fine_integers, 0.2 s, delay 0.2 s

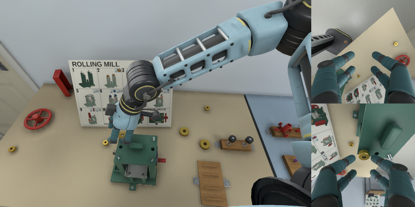R 374 31 1061, 6 42 -91, -99 14 0, 31, tips 19 -23 131, 19 24 131, -19 23 131, -19 -23 131. L 333 399 1131, 0 0 -100, 87 50 0, 35, tips 18 26 131, 19 -25 131, -19 -26 131, -19 26 131. Base. Camera 125 -20 1485, 60 -17 -78, -28 -96 0
37357,3140,106087,-18284,21001,4011,3079,1886,-2326,13078,1857,2373,13103,-1857,2327,13098,-1857,-2284,13111,33299,39884,113051,-15731,-27150,7,3503,1849,2584,13091,1857,-2539,13086,-1857,-2563,13118,-1857,2556,13115,0,0,0

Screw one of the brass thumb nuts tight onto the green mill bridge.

35894,2622,106288,-28217,8413,6469,3103,1884,-2281,13077,1857,2402,13076,-1857,2306,13076,-1857,-2262,13079,33323,39985,112998,-15724,-27147,-1,3560,1907,2648,13092,1857,-2565,13061,-1857,-2653,13109,-1857,2667,13092,2,6,2
